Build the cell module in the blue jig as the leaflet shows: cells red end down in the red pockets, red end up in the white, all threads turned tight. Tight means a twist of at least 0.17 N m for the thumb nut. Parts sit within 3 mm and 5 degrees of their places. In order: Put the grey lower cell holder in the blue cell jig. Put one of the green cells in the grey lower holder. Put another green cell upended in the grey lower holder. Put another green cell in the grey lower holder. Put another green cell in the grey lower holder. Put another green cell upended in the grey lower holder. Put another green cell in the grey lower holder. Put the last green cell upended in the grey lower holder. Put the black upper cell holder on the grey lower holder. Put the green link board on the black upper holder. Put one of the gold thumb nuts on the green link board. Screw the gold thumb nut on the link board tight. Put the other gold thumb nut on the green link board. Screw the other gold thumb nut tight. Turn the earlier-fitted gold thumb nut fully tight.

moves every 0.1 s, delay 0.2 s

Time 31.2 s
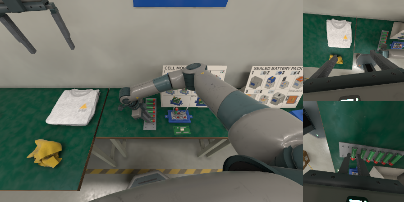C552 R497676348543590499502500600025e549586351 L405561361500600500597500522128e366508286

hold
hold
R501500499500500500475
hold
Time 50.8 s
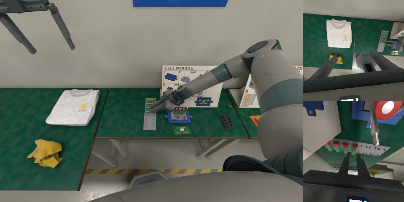C553 R498672365430571502497500400025e602561348 L405561361500600500597500522128e366508286

hold
hold
R501499500
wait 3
R500507499
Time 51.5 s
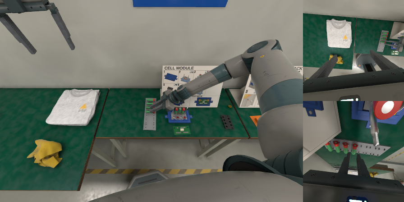C552 R498672366430571502497500400025e602561348 L405561361500600500597500522128e366508286

R499516499
R499520499
R499517499500499501500
R500510499
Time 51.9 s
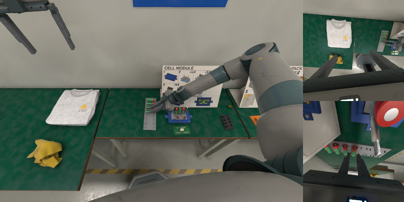C552 R498675366429571502497500400025e601563348 L405561361500600500597500522128e366508286

R500504499500500500500
hold
hold
hold
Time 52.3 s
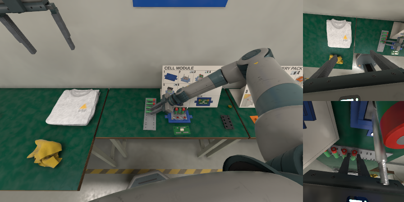C553 R498679366429570501498500400025e601568348 L405561361500600500597500522128e365508286

R501499499500500500476
hold
hold
hold
